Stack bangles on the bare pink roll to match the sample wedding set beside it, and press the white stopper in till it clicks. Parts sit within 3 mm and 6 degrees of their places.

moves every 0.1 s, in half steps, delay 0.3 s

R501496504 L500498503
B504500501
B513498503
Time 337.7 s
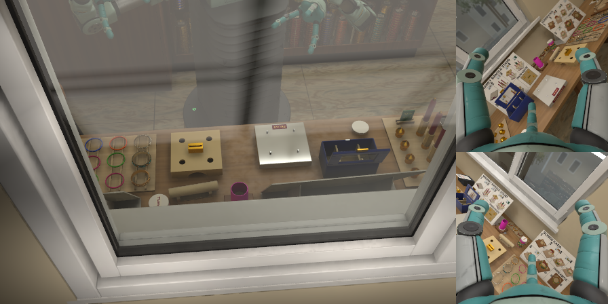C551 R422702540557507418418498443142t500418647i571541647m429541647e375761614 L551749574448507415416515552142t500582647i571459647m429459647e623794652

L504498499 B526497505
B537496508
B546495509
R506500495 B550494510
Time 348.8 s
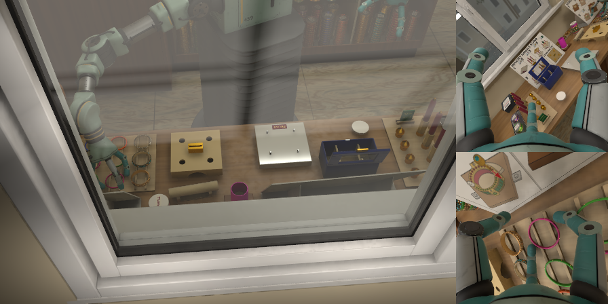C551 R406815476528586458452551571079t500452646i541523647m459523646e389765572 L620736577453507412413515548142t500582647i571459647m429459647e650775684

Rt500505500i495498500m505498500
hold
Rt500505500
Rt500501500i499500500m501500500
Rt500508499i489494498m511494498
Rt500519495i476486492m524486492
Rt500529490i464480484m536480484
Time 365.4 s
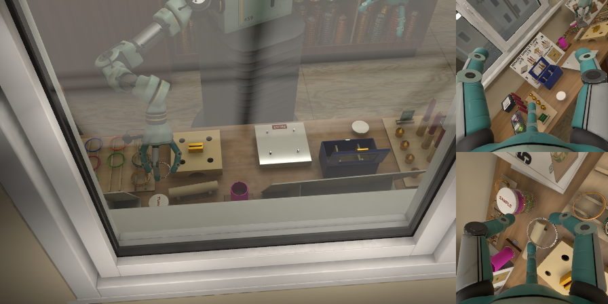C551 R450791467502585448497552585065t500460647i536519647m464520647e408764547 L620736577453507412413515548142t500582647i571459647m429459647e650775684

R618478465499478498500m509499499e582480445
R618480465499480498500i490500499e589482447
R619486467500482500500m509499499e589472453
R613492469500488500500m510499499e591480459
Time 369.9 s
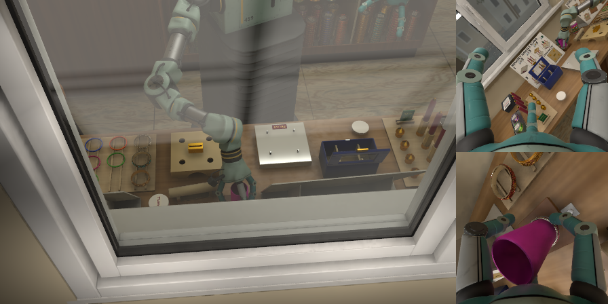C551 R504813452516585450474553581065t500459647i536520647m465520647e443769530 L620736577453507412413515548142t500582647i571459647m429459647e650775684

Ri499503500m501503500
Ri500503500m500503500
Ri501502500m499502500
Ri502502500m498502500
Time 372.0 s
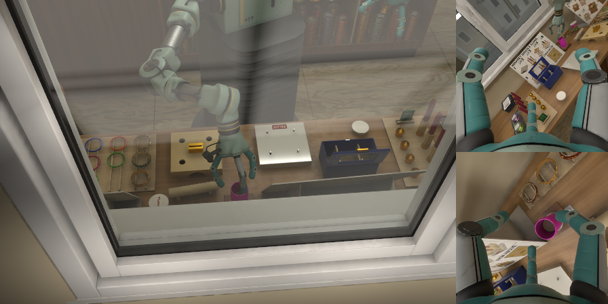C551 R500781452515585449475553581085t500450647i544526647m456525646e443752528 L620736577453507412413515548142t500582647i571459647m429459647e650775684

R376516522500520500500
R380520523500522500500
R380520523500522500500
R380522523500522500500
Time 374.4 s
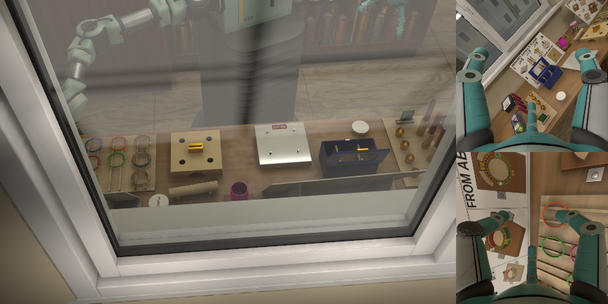C551 R366802473474584453540554574085t500450647i544526647m456525646e387749571 L620736577453507412413515548142t500582647i571459647m429459647e650775684

R500504503
hold
hold
hold
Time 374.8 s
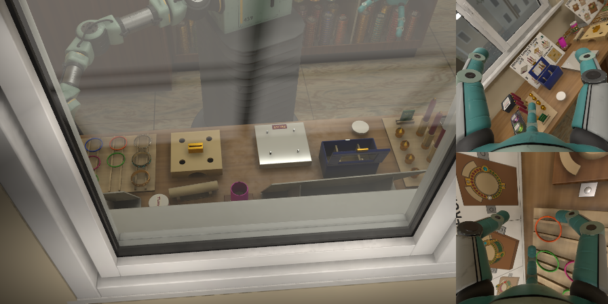C551 R361807474474584453541554574085t500450647i544526647m456525646e387750571 L620736577453507412413515548142t500582647i571459647m429459647e650775684

hold
hold
R504496502
hold
R504496502
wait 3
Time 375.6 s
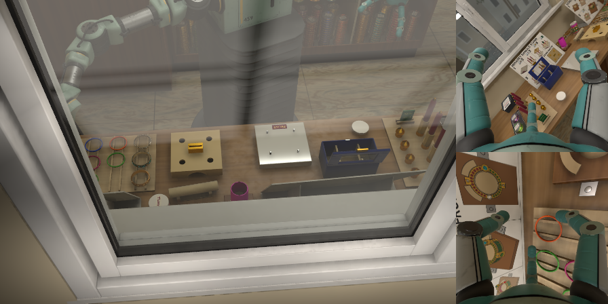C551 R361807474474584453541554574085t500450647i544526647m456525646e387750571 L620736577453507412413515548142t500582647i571459647m429459647e650775684

R501506502t500503500i497498500m504498500
R500516500t500511499i486492499m514492499
R498528501t500504500i495497500m505497500
R498532501t500498500i501500500m498501500
R500528503
R500520503i504502500
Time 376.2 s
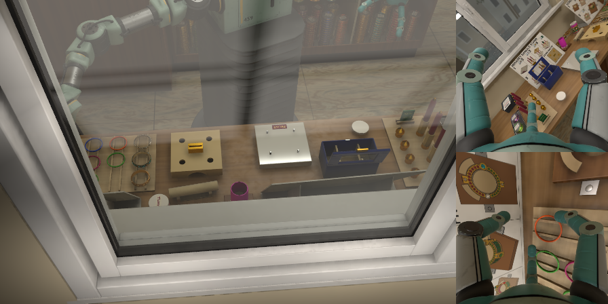C551 R362808474474584453541554574077t500454646i541524646m460523646e388750570 L620736577453507412413515548142t500582647i571459647m429459647e650775684

hold
R501502502
Ri501501500
hold
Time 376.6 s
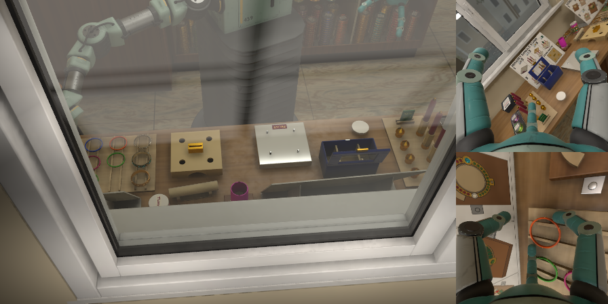C551 R361814473474584453541554574079t500452646i541523646m459523646e388751570 L620736577453507412413515548142t500582647i571459647m429459647e650775684

Ri501502500
Rt500504500i496499500m504499500
Rt500505500i495498500m505498500
Rt500505500
Rt500505500i496498500m504498500
Ri495498500m505498500
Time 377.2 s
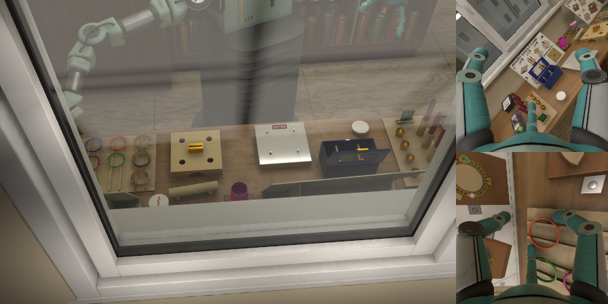C551 R361815474474584453541554574076t500454647i540522646m460523646e388752569 L620736577453507412413515548142t500582647i571459647m429459647e650775684

Rt500513497i482491496m517490496
Rt500523493i470484489m530483489
Rt500521493i469484488m531484488
R500492503t500490503i500504501m500504501
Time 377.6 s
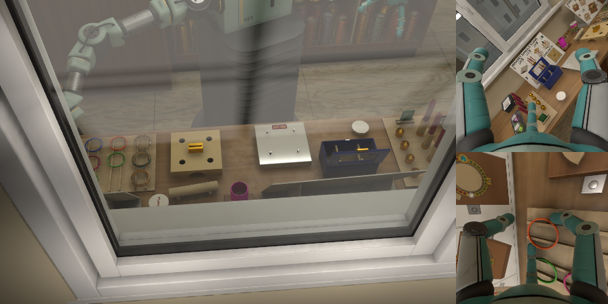C551 R361815473474584453541554574067t500459646i537520646m463520646e388752569 L620736577453507412413515548142t500582647i571459647m429459647e650775684

R501476504i501508502m499509502
R505456503i501510502m499511502
R527436498i498507500m502508500
R554428493i497506500m504507500
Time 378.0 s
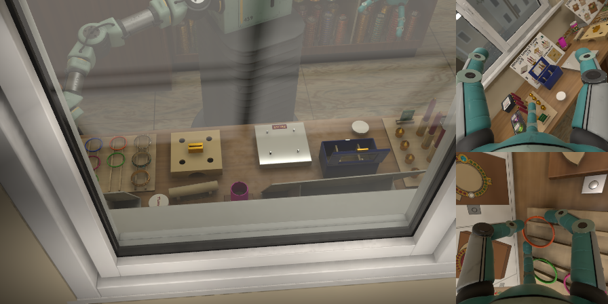C551 R361814473474584453541554574060t500466646i537516647m463515646e388751570 L620736577453507412413515548142t500582647i571459647m429459647e650775684

R586438487500496500500i496504500
R605454484500492500500m504502500
R613468482500488500500i495500499m504500500
R615472483500486500500i495498499m505498499
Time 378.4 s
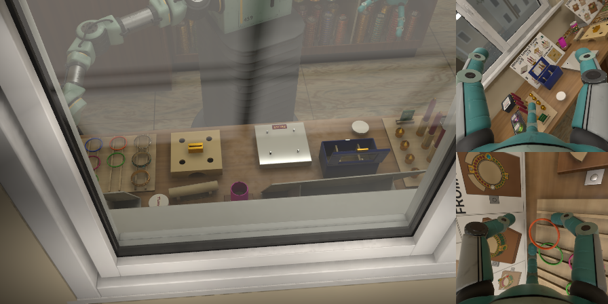C551 R368804472474584453541554574069t500460647i537523647m463524647e388750571 L620736577453507412413515548142t500582647i571459647m429459647e650775684

R615474483500482500500m505497499
R615474483500480500500i495497499m506496499
R615474483500478500500i494497499m506496499
R616474482500478500500i494496499m507496499
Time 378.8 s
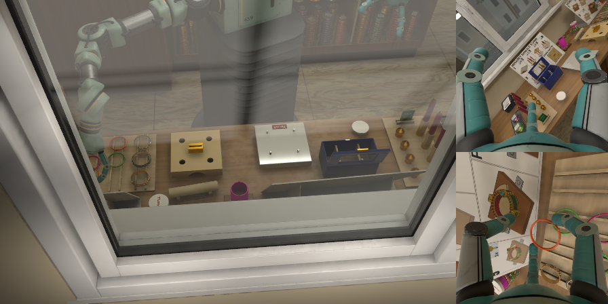C551 R392797469478584451533554577069t500460647i537524647m463524647e390751567 L620736577453507412413515548142t500582647i571459647m429459647e650775684

R616474482500476500500i493496499m507496499e530504456
R613474482499474498500
R612474483499474498500m507497499
R613474485500474500500i492498499
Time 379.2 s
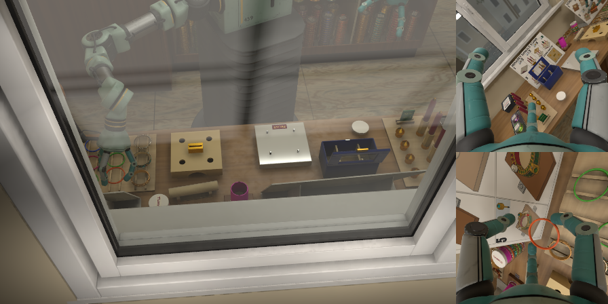C551 R411794466484584448524554581067t500460647i537522647m464521647e393752562 L620736577453507412413515548142t500582647i571459647m429459647e650775684

R615474483500474500500i492498498m508498498
R616474482500472500500i491498498
R615474481500472500500m509499498
R613474482500474500500
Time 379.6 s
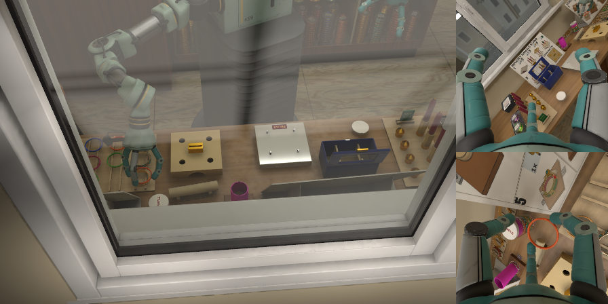C551 R433789462494584446510554583066t500460647i536520647m464519647e400753554 L620736577453507412413515548142t500582647i571459647m429459647e650775684

R613474482500476500500
R615474483499476498500i491498499m510500499
R615474483499476498500
R612472483500478500500i490498499
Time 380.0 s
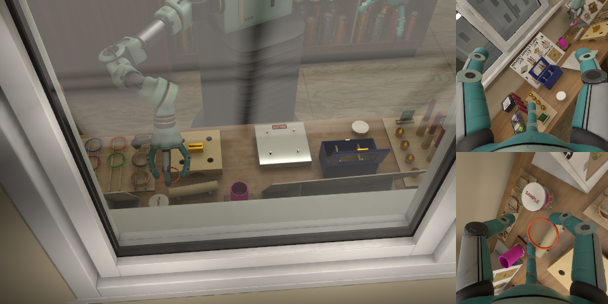C551 R458784458504584446493554584065t500460647i536520646m464519646e412753543 L620736577453507412413515548142t500582647i571459647m429459647e650775684

R613474482500480500500i490498498
R615478483500482500500i489499498m511499498
R615486483499486498500
R609498486499490498500
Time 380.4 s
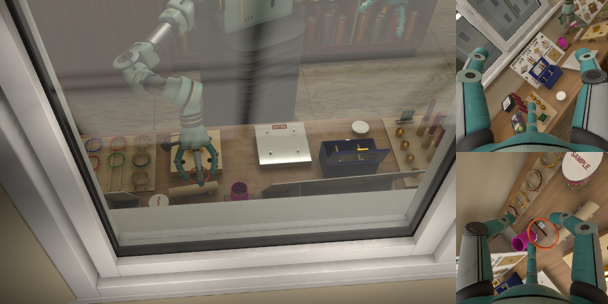C551 R477780455511584447482554582065t500460647i536520647m464520647e422752536 L620736577453507412413515548142t500582647i571459647m429459647e650775684

R585526488i489499498
R554548493m512499498
R524552498500498500500i488499498
R506538500m512498498
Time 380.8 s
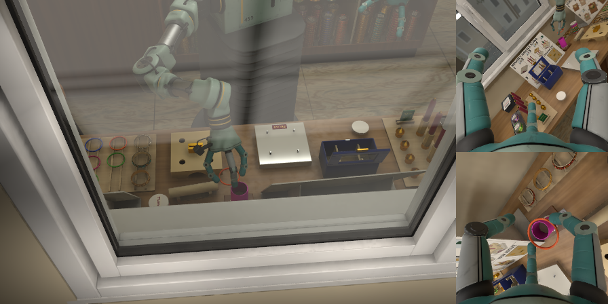C551 R499779452516584448475554580065t500460647i536520647m464520647e438750529 L620736577453507412413515548142t500582647i571459647m429459647e650775684

R498518501m513498498
hold
Ri487499498
hold
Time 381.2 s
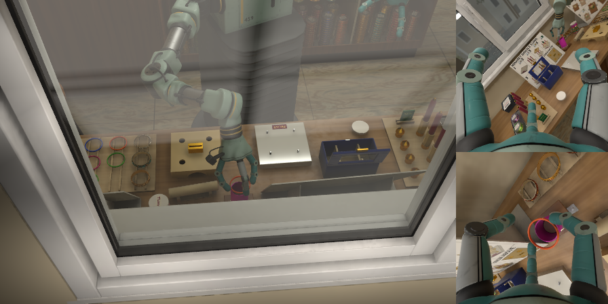C551 R504788452516584449474554580065t500460647i536520647m464521647e443755528 L620736577453507412413515548142t500582647i571459647m429459647e650775684

hold
Rm514497497
Ri487499497
R496498501i486499497
R494498502m514497497
Rm515497497
hold
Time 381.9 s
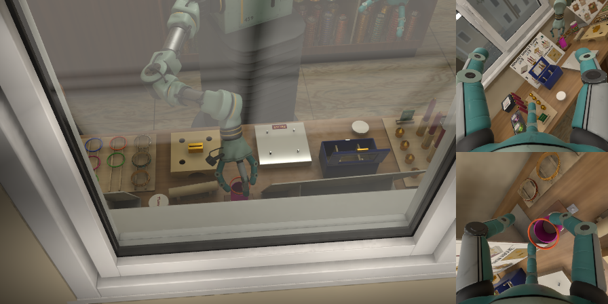C551 R504788452516584449474554580065t500460647i536520647m464520647e443755528 L620736577453507412413515548142t500582647i571459647m429459647e650776684

hold
R497504500i485498497
R499512498
R499518498m516497497
R498520501
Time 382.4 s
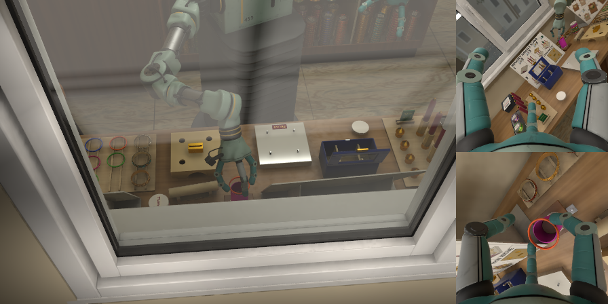C551 R504788452516584449474554580065t500460647i536520647m464520647e443756528 L620736577453507412413515548142t500582647i571459647m429459647e650776684

R497530503
R497540503
R498552501i484498497m517498497
R498558501
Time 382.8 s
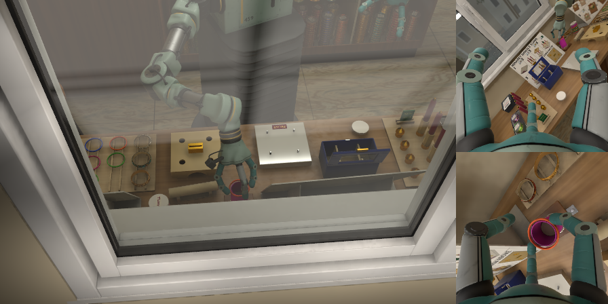C551 R504792451516584449474554580065t500460647i536520647m464520647e443758528 L620736577453507412413515548142t500582647i571459647m429459647e650775684

R498560501
R498558501
R498544501m517497496
R498530501i483497497
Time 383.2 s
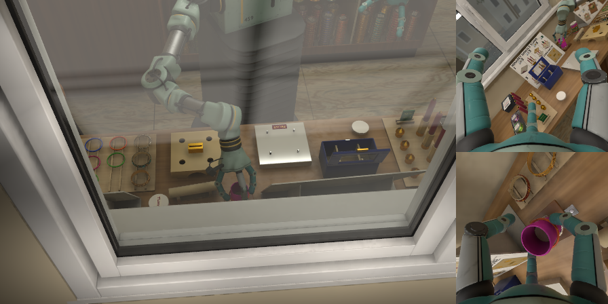C551 R504801451516584449474554580065t500460647i536520647m464520647e443763529 L620736577453507412413515548142t500582647i571459647m429459647e650775684

R498512501m518497496
hold
hold
Ri482497496
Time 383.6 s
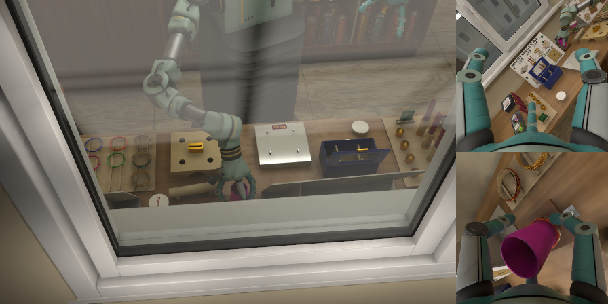C551 R503810451516584449474554580065t500460647i536520647m464520647e443768530 L620736577453507412413515548142t500582647i571459647m429459647e650775684

R498498501
Rt500496500i486499497m514500497
Rt500488500i493503498m507504498
Rt500489500i495504499m505505499
Ri496505499m504505499
Ri498504499m503504499
